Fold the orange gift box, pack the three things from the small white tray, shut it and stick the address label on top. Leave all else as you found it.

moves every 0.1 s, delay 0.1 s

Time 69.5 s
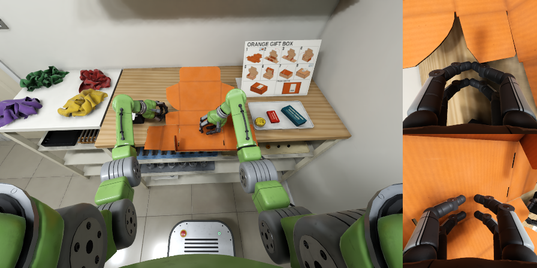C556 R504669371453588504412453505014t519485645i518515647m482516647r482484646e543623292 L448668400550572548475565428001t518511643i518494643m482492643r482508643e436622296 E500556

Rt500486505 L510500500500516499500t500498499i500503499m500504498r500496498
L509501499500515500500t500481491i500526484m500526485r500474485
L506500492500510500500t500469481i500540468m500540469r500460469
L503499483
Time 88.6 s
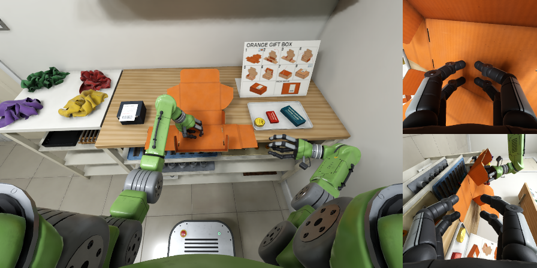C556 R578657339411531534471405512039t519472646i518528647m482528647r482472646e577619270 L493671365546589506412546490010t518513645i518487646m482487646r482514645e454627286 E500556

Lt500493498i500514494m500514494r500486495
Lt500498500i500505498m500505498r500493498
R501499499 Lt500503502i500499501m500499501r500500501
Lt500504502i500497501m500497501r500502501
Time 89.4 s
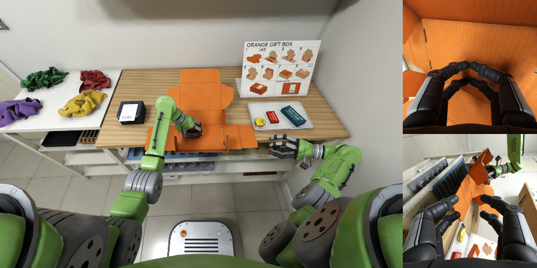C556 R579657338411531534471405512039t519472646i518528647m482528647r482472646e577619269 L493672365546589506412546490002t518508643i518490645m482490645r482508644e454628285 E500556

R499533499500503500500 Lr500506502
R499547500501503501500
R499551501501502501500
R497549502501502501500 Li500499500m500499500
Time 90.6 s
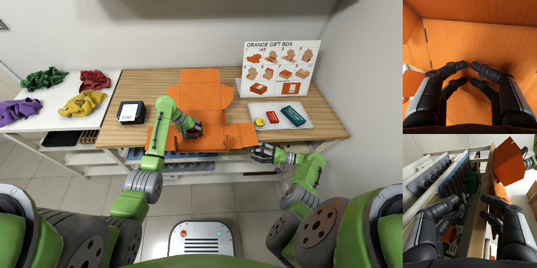C556 R566680345412530536473404512039t519472646i518528647m482528647r482472646e572631271 L493672365546588506412547490007t518509643i518486646m482486646r482509644e454628286 E500556

R489463503498493495500m500505500
R487463503498490493500m500505500
R485464504498488491500i500501500m500504500
R483467504498487491500t500497500i500502500m500506499r500497500
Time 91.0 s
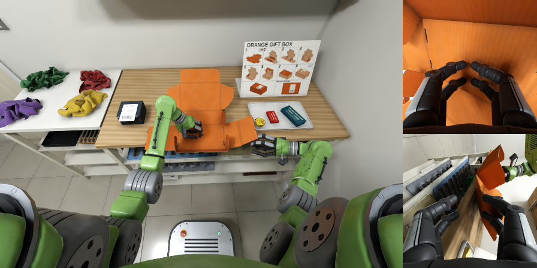C556 R561665346411539526463408511046t519469646i518531647m482530647r482470646e569625272 L493672365546589506412547490007t518509643i518486646m482486646r482509644e454627286 E500556

R481471505498485491500
R480476506498484492500m500506500
R479480507499483492500i500502500
R480485512500486494500t500499500i500502500m500505500r500498500
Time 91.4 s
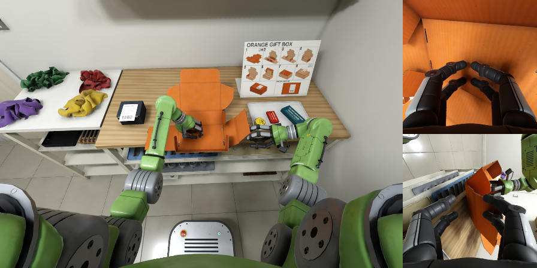C556 R554654348414551506450414504050t519467646i518533647m482535646r482467646e568616280 L493672365546589506412547490007t518509643i518486646m482486646r482509644e454628286 E500556

R481490523500492497500i500501500m500504500r500499500
R480495527500496501500m500499500
R477499526500499505500t500500501m500498501
R473502521500501508500m500497501
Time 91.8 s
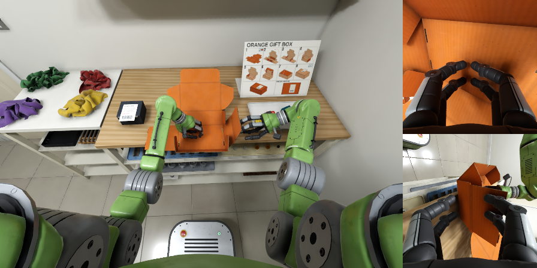C556 R544651358414551495449414498051t519466646i518534647m482535646r482466646e568613290 L493672365546589506412546490007t518509643i518486646m482486646r482509644e454628285 E500556

R469503516500503511500m500500501
R474490510500505503500t500505500i500495500m500495500r500505500
R485468504501505489500t500506499m500494500
R490452500501505479500t500511499i500490500m500489500r500510500
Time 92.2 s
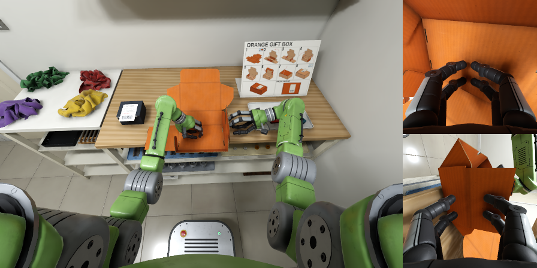C556 R535648363412547499453412501047t519468647i518531647m482532647r482468646e563614290 L493672364546589506412546490007t518509643i518486646m482486646r482509644e454628285 E500556

R489448499500505477500t500513500i500488500m500488500r500511500
R482455500499505479500t500511500i500489500m500488500r500511500
R475467502499505482500t500502499i500495499m500495498r500504499
R468491502499503485500t500501498i500496498m500495498r500504498
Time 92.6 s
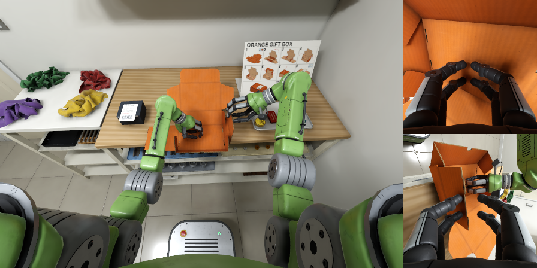C556 R530630364431572504428430505022t519481647i518519646m482519647r482480646e556605289 L493672365546588506412547490007t518509643i518486646m482486646r482509644e454628285 E500556

R462517502499501487500t500506498i500491497m500491497r500509497
R463536501499500490500t500508499i500490498m500490498r500510498 L496492498500500499500
R469544501499500492500t500499502i500502502m500502502r500498502e483526498 L491473497499499497500
R476549500500500494500t500499501i500501501m500501501r500498501e487527497 L485457498499499492500
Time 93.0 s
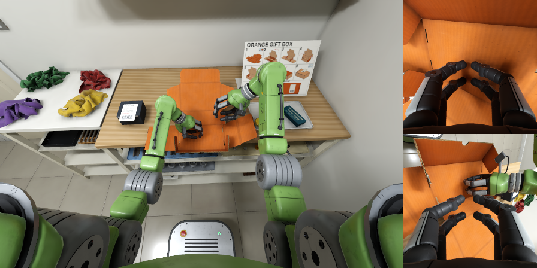C556 R515638365445583504417444507008t519487645i518511644m482511644r482488644e548611288 L492669364547588506413547489011t518513646i518486646m482486646r482513645e453626285 E500556

R481551500500501495500t500512495i500483493m500483493r500516493e490526496 L479453497499498488500t500502501i500498501m500498501r500502501
R483552499500501495500t500500501i500502501m500502501r500500501e491524496 L474454497498497485500
R484552499501500496500 L472458497497496484500
R488542500501500497500t500493503 L467466497491492486500
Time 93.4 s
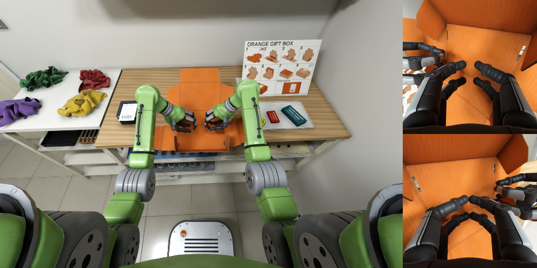C556 R507659365451587503413451508002t519489645i518507644m482508644r482491644e544620287 L484649363561579506422561485015t518516647i518485646m482485647r482515646e447621285 E500556

R495527500 L461477497484485489500
R500515500 L457483496479480492500
R501511498 L455486495477479493500
R501508497 L464492496476479494500
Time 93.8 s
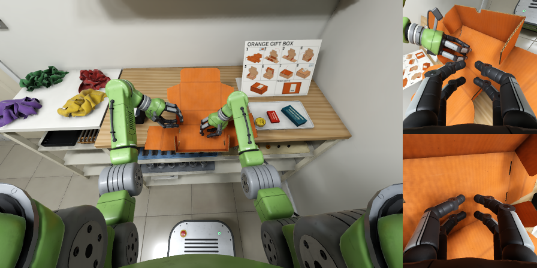C556 R505669366453588504412453508013t519486646i518516646m482516646r482485646e543623286 L468640362571570505439564454015t518516647i518484647m482484647r482515646e439612286 E500556

R500507498t500497501r500498501 L476502498476479497500
Rt500495502 L485509500476479499500
Rt500494503r500496502 L488511500476479500500
R499506498t500493503r500495502 L489512500476479500500
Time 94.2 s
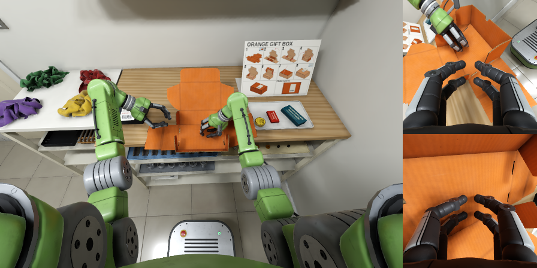C556 R505670366453588504412453508011t519488645i518516646m482516646r482487645e543623287 L458641362573568503462544418015t518516647i518484647m482484647r482515646e435608288 E500556

Rt500492503 L489511500477479500500
Rt500491503r500494502 L488512500477479500500
Rt499490504r500493503 L488512499477478500500
L491508499483484500500
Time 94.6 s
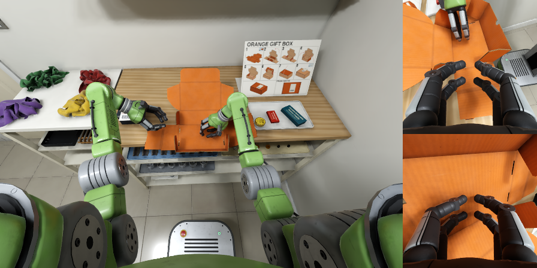C556 R505670366453588504412453508012t519488645i518516646m482516646r482487645e543623287 L453646362572569501491511401015t518516647i518484647m482484647r482515646e433605289 E500556

Rt499490504r500493503 L496504500492493501500
Rt500489504r500493503 L499501500498498501500
L501500500
Rt499489504r500493503
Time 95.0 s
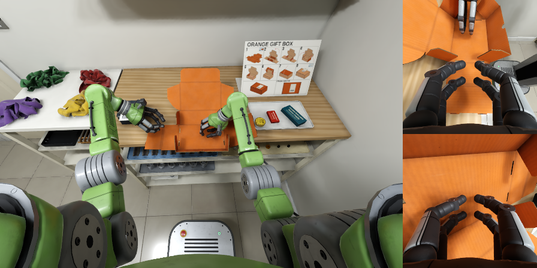C556 R505670366453588504412453508013t519486646i518516646m482516646r482485646e543623288 L451648362572570501502500400015t518516647i518484647m482484647r482515646e433605289 E500556

Rt499488504 Lt500506502i500494502m500494502r500506502
Rr500492502 Lt500530504i500470504m500471504r500530504
Rt499488504 Lt500558497i500439497m500439497r500561497
Rt499487504 Lt500569484i500427484m500425483r500575483
